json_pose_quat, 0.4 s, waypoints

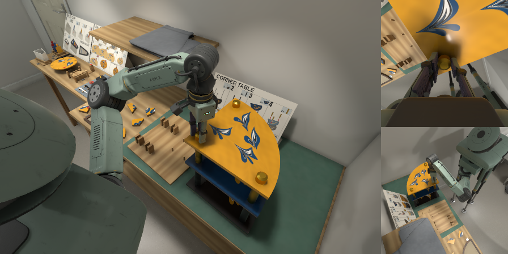R 532 -140 1122, 0 -1 -100, -69 -73 1, 28. Base. Camera 116 -299 1604, 64 29 -71, 41 -91 0
{"arm": {"position": [0.532, -0.140, 1.122], "rotation": [0.005, 0.930, -0.369, -0.001], "gripper": 0.028}, "base": [0.000, 0.000, 0.000]}

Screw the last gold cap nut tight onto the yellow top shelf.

{"arm": {"position": [0.533, -0.139, 1.122], "rotation": [0.004, 0.648, -0.762, -0.003], "gripper": 0.000}}
